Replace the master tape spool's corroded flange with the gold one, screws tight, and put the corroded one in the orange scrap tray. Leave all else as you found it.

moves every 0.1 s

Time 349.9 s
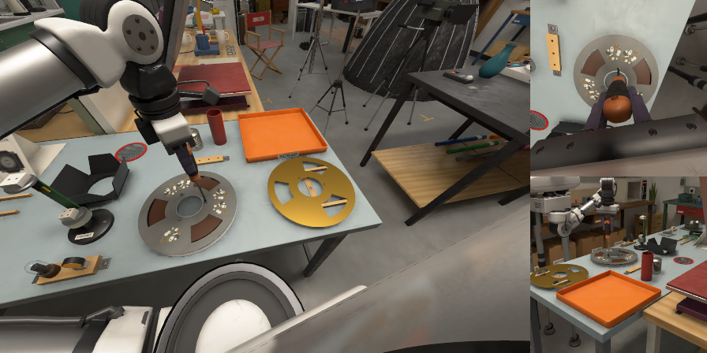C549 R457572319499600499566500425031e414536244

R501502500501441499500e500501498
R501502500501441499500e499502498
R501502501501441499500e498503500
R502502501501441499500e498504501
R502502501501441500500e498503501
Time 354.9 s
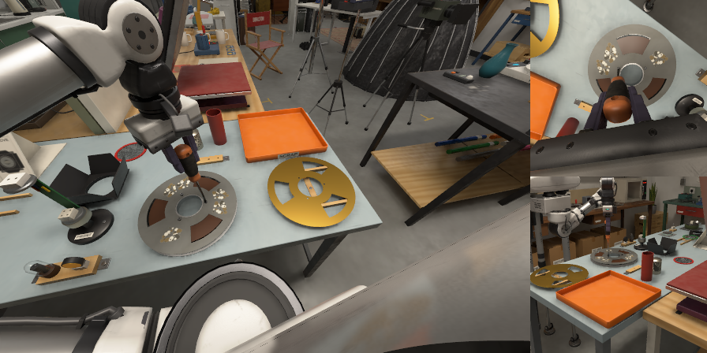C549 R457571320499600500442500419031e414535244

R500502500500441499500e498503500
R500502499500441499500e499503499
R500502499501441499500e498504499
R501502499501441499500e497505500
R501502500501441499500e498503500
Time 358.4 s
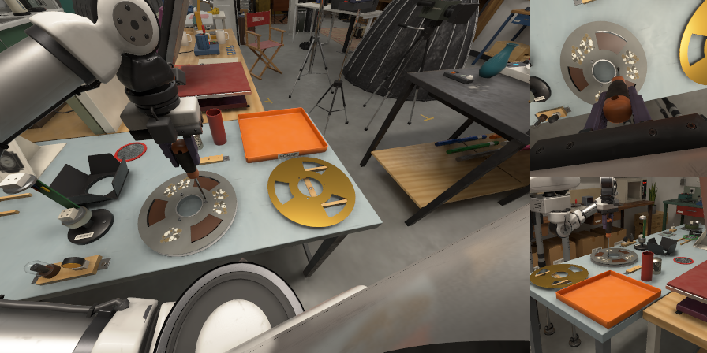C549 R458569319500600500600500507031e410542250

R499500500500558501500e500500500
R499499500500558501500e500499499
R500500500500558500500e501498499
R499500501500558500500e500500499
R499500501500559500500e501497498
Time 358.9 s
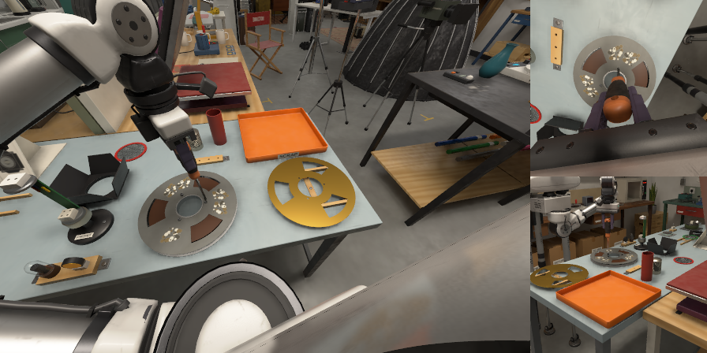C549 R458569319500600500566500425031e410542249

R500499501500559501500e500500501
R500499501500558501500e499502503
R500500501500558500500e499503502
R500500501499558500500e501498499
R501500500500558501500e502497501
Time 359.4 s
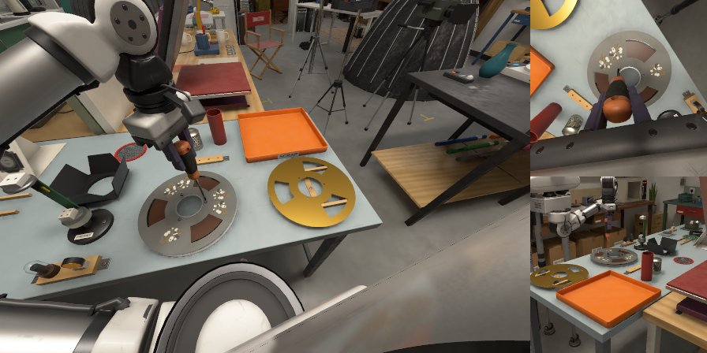C549 R457569320500600500459500409031e410542250

R501500500500558501500e499502503
R501501501500558500500e499501502
R500501501500558500500e500500501
R501501500500553501500e502496497
R500505500500529501500e503494494
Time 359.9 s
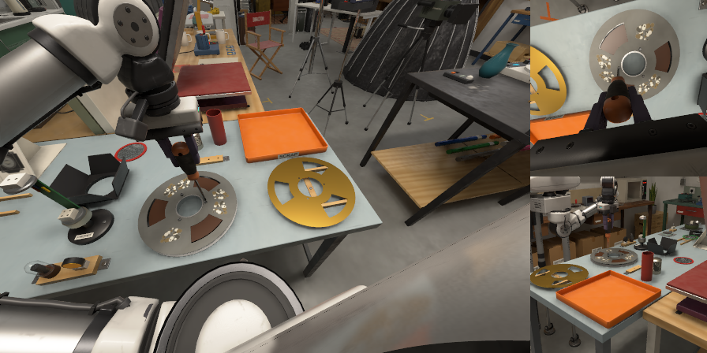C549 R458570320500600500403501477031e410543250

R500508500500499500500e504491491
R499506500500470500500e505488489
R500503499500452500500e509482486
R500503500500443499500e507487490
R500502500500441499500e504493494
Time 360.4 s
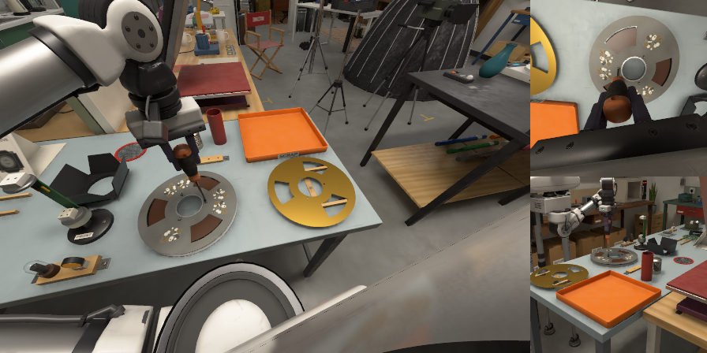C549 R458571320500600500414500449031e414536245

R500502500500441499500e499501499
R500502499500441499500e499501498
R500502499500442499500e498503499
R500502499501441499500e499503498
R500502499501441499500e498504499
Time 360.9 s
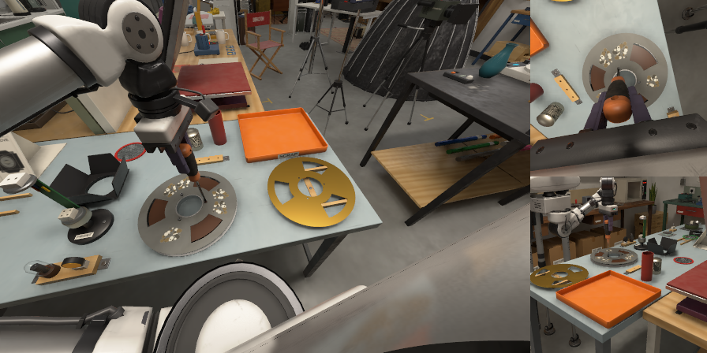C549 R457571319499600500510500400031e414535244

R501502500501441499500e497505500
R501502500501441499500e498503500
R501502500501441499500e500500498
R501502500501441499500e500500498
R501502501501441499500e500500498
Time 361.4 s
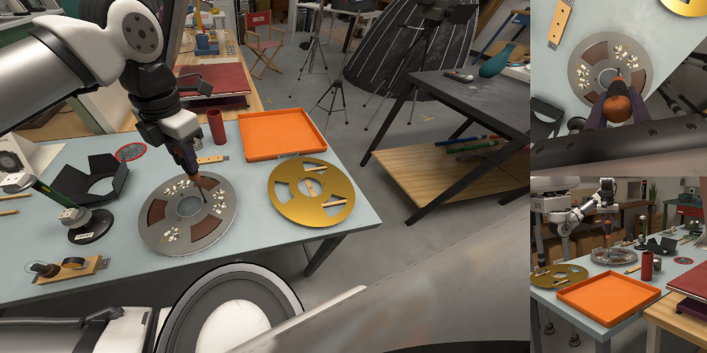C549 R457571319499600499590501457031e414535244

R501502501501441499500e499502500
R501502501501441499500e497505501
R501502501501441500500e498503500
R501502501501441500500e498504501
R501502501501441500500e500501499
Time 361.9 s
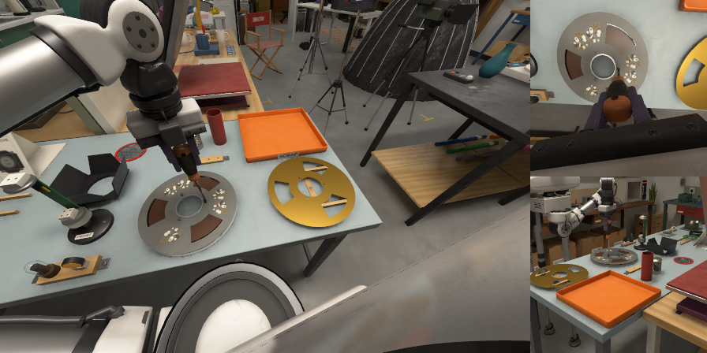C549 R458571319500600499588501547031e414535245

R501502501501442500500e499502500
R500502502501441500500e499501500
R500501502501441500500e499502501
R500501502501441500500e498503502
R500501501501445500500e500500500
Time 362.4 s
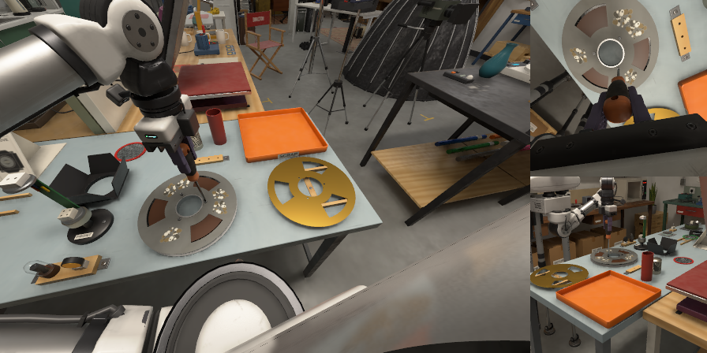C549 R458571319500600499496501600031e414536245

R500501501500464500500e500499499
R500501501500485500500
hold
hold
R500496500500507500500
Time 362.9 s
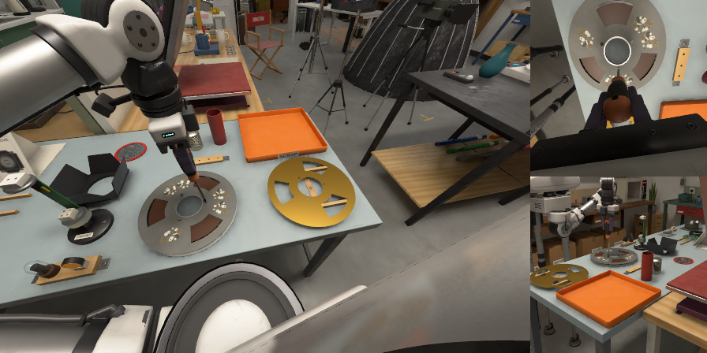C549 R458571320500600499464501593031e414535245

R500492500500516500500
R500493499500533500500
R500497499500548500500e490521514
R499500499500557500500e492517510
R499500499500558501500e498505503
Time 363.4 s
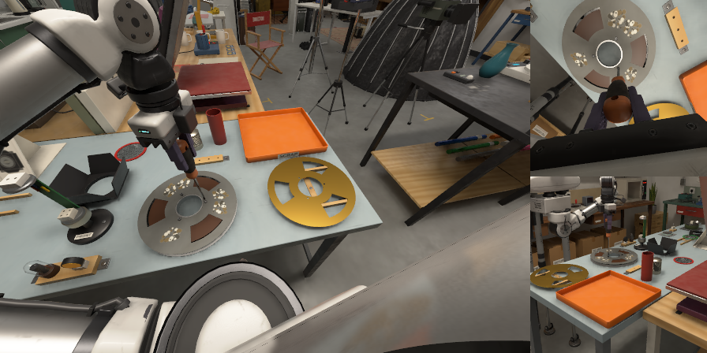C549 R458569319500600500526500596031e411542250

R500500499500558501500e499501499
R500500499500558500500e500499498
R499500500500558500500e501498497
R499500500500558500500e500500498
R499500500500558500500e501499498
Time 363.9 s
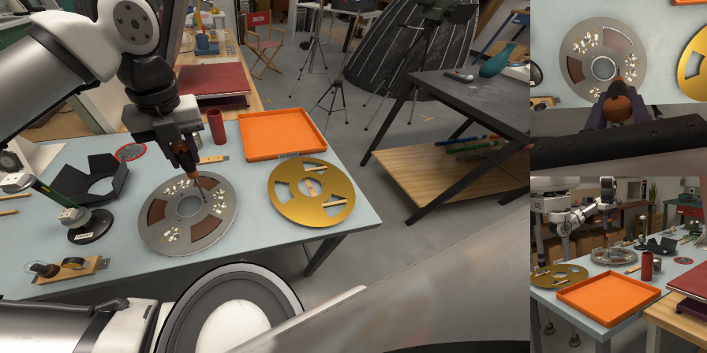C549 R458569319500600500596500527031e411542249

R499499500500558500500e499501500
R499499500500558501500e499502502
R500500500500558501500e499502502
R500500500500558500500e501499499
R499500501500558500500e500500499
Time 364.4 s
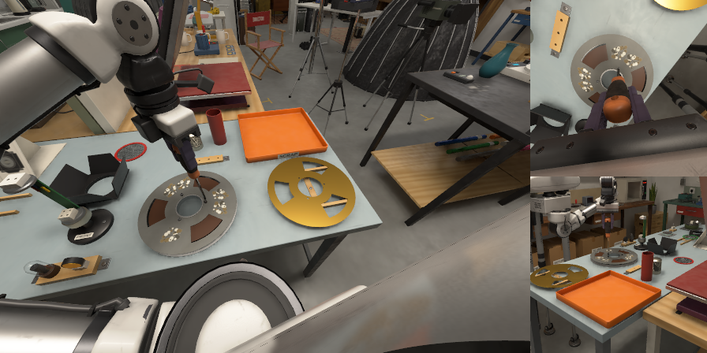C549 R458569319500600500573500432031e410542249

R499500501500558500500e501497498
R499500501500559501500e500500501
R500499500500559501500e499503503
R500500501500558500500e500502503
R500500501499558500500e501497500
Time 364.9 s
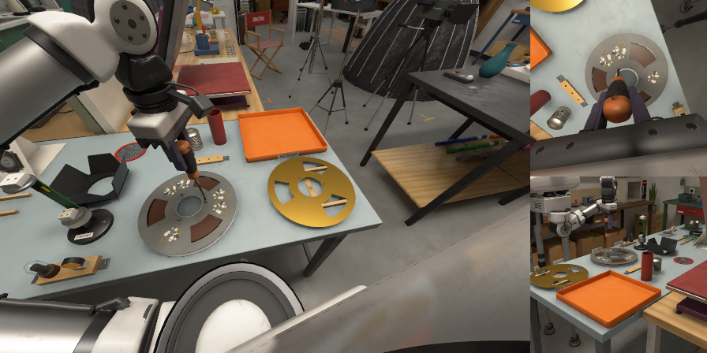C549 R457569319500600500479500402031e410543250

R501500501500558501500e501497500
R501500501500558501500e501497499
R501501501500558500500e500501501
R501500500500558500500e499503502
R501501500500553500500e500500500
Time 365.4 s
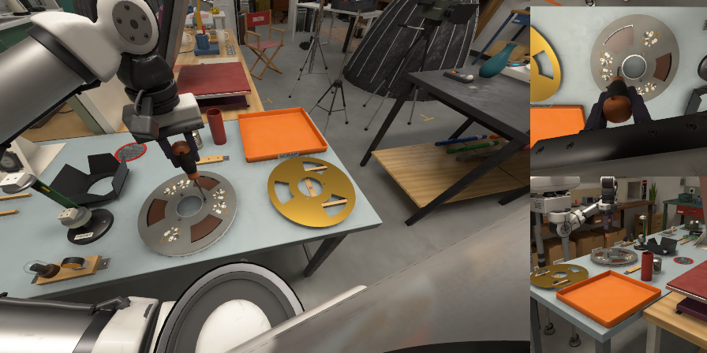C549 R458569320501600500405501467031e410543250

R500505500500529501500e502494495
R500508500500499501500e504491491
R499506500500470500500e505489489
R499503500500452499500e509482486
R499503500500443499500e507486489
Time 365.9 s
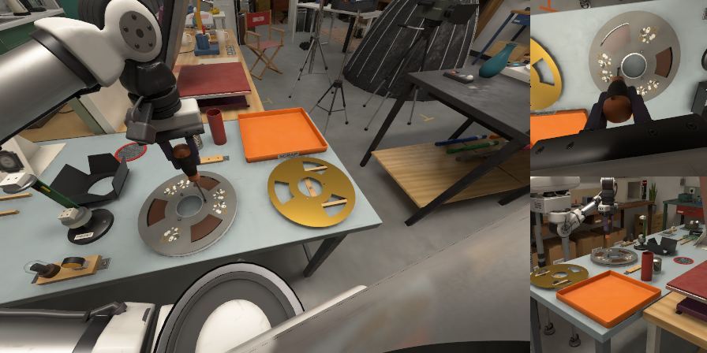C549 R457571320500600500406500467031e413537246

R500502499500441500500e504493494
R500502499500441499500e500501499
R500502499500441499500e500500498
R500502499500442499500e499502500
R501502499500442499500e499502499
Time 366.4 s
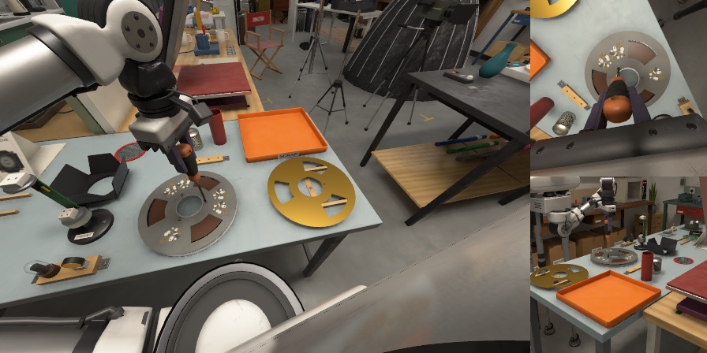C549 R457571319499600500489500401031e414535244

R501502499500441499500e498503500
R501502500501441499500e497505500
R501502500501441499500e498504500
R501502500501441498500e500500497
R501502500501441499500e499501497
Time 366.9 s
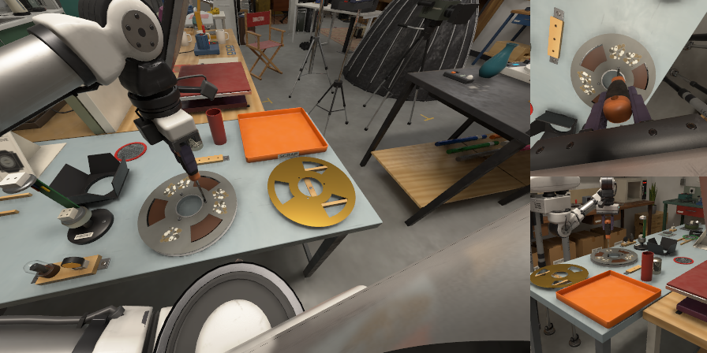C549 R457571319499600499580500439031e414535244

R501502500501441499500e499502498
R501502501501441499500e499503500
R501502501501441499500e498504501
R502502501501441500500e498503501
R501502501501441500500e497504501
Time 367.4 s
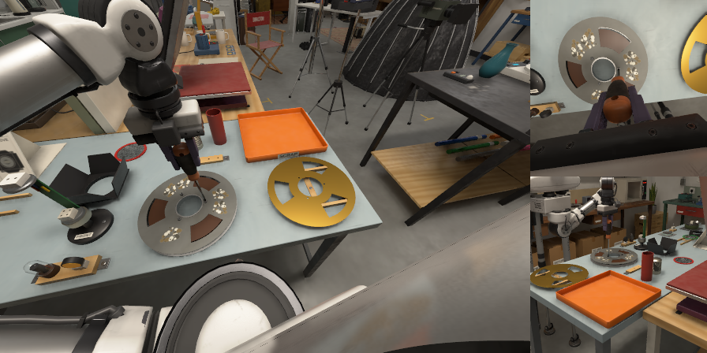C549 R458571319500600499596501527031e414535245

R501502501501441500500e499501499
R500502502501441500500e499501499
R500501502501441500500e500500499
R500501502501441500500e499501500
R500501501501441500500e501499499
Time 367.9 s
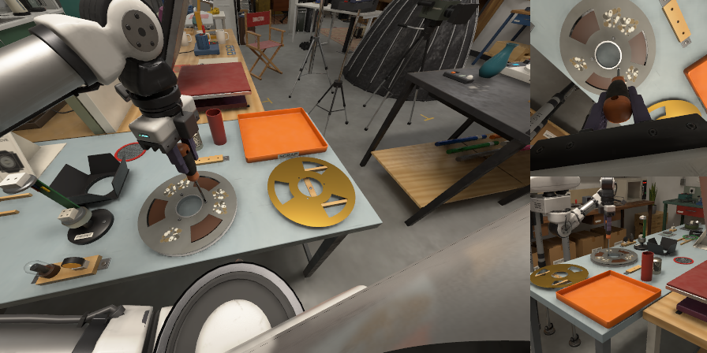C549 R458571319500600499516501599031e414535245

R500501501501445500500e500500500
R500501501501464500500e499502501
hold
hold
R500501501500500500500
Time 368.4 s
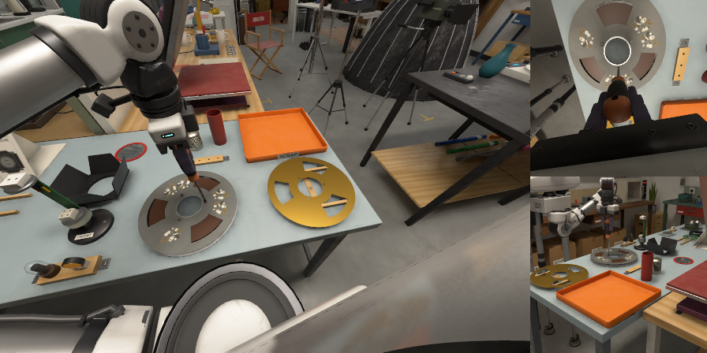C549 R458571319500600500465500594031e414536245

R500500501500501500500
R500496500500507500500
R500492500500516500500
R500493499501532501500
R500497499500548501500e491520514
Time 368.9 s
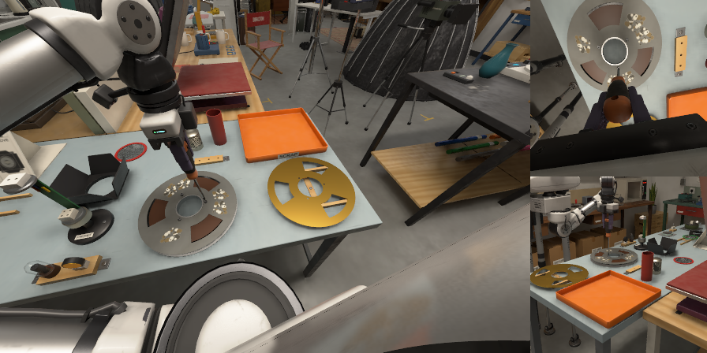C549 R458569319500600500487500599031e412538247

R499500499500556500500e493517511
R500500499499558500500e498505503
R500500499500558500500e500500499
R500500499500558501500e500499498
R499500500500558500500e500499498
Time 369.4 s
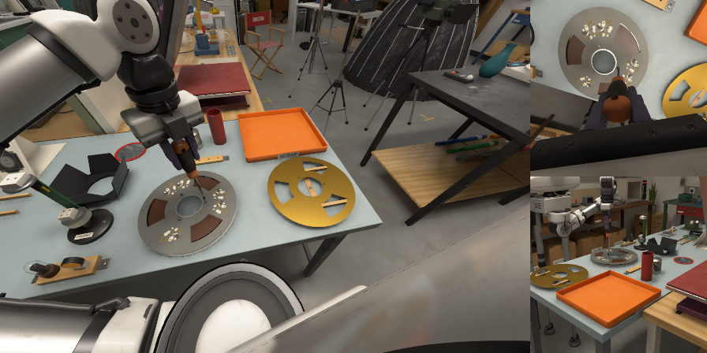C549 R458569319500600500570500571031e410542250

R499500500500558500500e500499498
R499499500500558500500e501498497
R499499500500558501500e500501500
R499500500500558501500e500500499
R499500500500558500500e499501500
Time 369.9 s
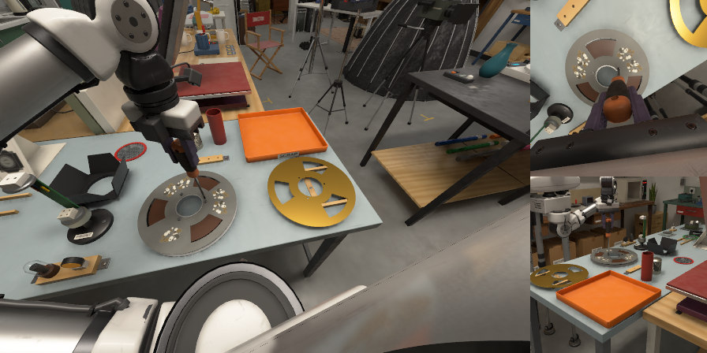C549 R458569319500600500594501467031e411542249

R499500500500558500500e500500499
R499500501500558500500e499502501
R500500501500558501500e501499500
R500499501500559501500e500500502
R500500500499559501500e501498501
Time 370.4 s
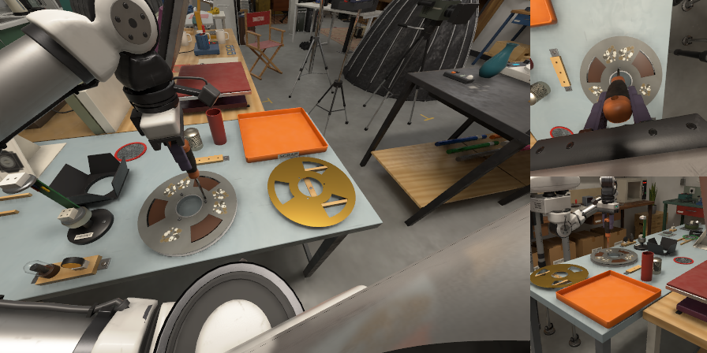C549 R457569319500600501520501402031e410542249

R500500501499558500500e500500501
R500500501500558500500e500500500
R500500501500558500500e499501501
R501500501500558501500e501497500
R501501501500558501500e500501502
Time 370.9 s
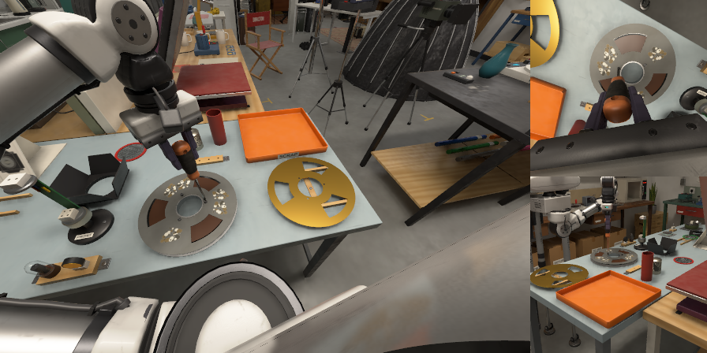C549 R457569320500600500434500425031e410542250

R501500500500558500500e499503503
R501501500500553500500e500500500
R500504500e503494496
R500508500500499501500e504491491
R499506500500470500500e505488489
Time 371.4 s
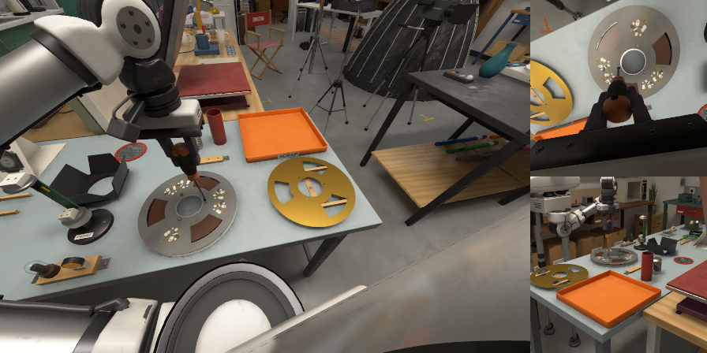C549 R458570320500600500400500492031e411541249

R499503499500452499500e509481485
R499502500500443499500e507486489
R500502499500442499500e504494494
R500502500500442499500e500501500
R500502499500441499500e500500499
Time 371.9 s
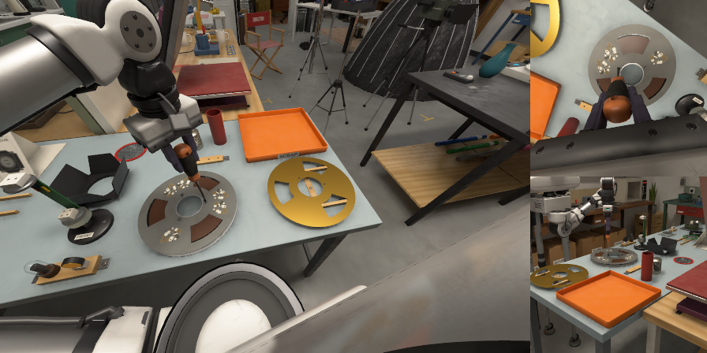C549 R457571320499600501450500413031e414536244

R500502499500441499500e499502500
R501502499500441499500e499502499
R501502500500442499500e499502500
R501502500501442499500e500500498
R501502500501441499500e498504499
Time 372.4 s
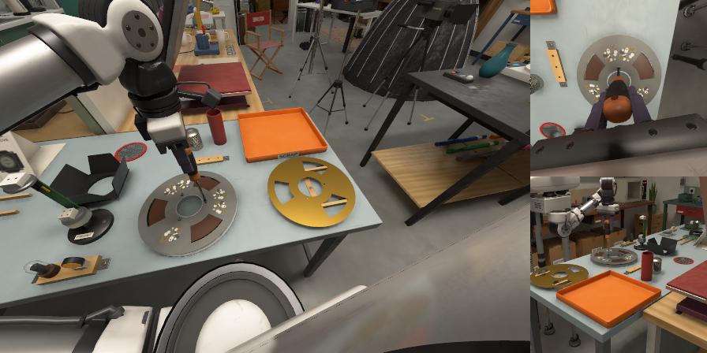C549 R457571319499600500548500412031e414535244

R501502500501441499500e499502498
R501502500501441499500e498503499
R501502500501441499500e499501498
R501502500502441499500e498504499
R501502501501442499500e498504501
